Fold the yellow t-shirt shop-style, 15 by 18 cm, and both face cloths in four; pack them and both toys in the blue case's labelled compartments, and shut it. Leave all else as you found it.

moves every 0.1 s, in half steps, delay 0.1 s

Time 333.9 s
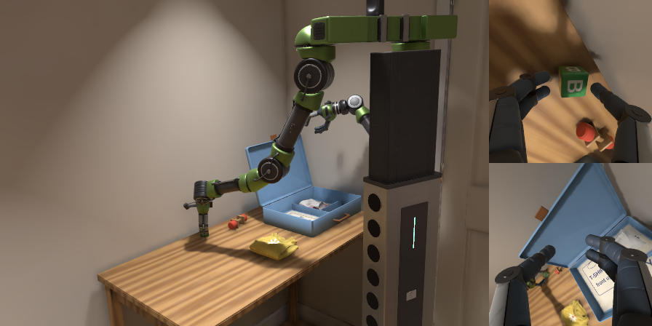C514 R572584763444564552582554521042t500470646i512529647m488529647e652611679 L438684706493597522491477597053t500535645i512465646m488465646e517602643

L501524504t500489498i500509499m500509499
L501514504t500502501i500499501m500499501
hold
Lt500506501
L502498499i500498500m500498500
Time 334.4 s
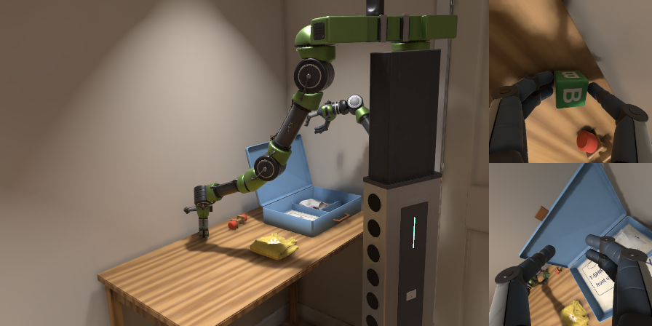C514 R572584763444564552582554521042t500470646i512529647m488529647e652611679 L438688707493597522491477597050t500534645i512467647m488467647e515600645

Lt500497499i500503499m500503499
Lt500490499i500508499m500508499
Lt500496500i500503500m500503500
Lt500490498i500509499m500509499
Lt500489497i500510498m500510498
Li500509498m500509498
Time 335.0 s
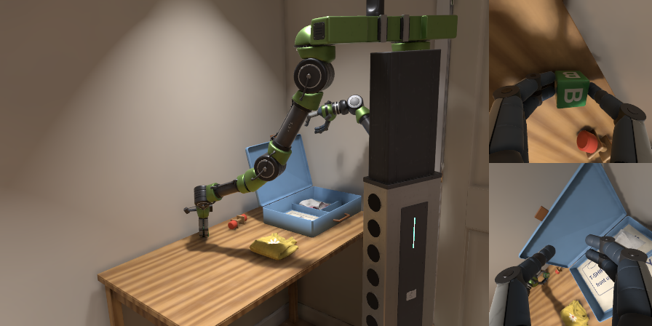C514 R572584763444564552582554521042t500470646i512529647m488529647e652611679 L438688706493597522491477597038t500527644i512472646m488472646e515600645

Lt500482495i500516496m500515496
Lt500475490i500522493m500522493
Lt500470487i500526491m500526491
Lt500469486i500527490m500527490
Lt500469486i500529490m500528490
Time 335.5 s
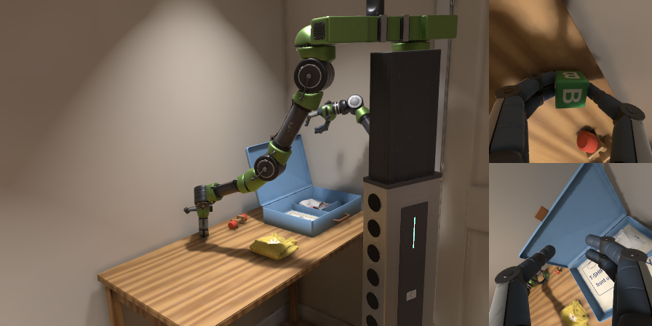C514 R572584763444564552582554521042t500470646i512529647m488529647e652611679 L438688706493597522491477597035t500525643i512473646m488473646e515600645

hold
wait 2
L505476497
L508450494
L514424487500502500500
L524414480500504500500
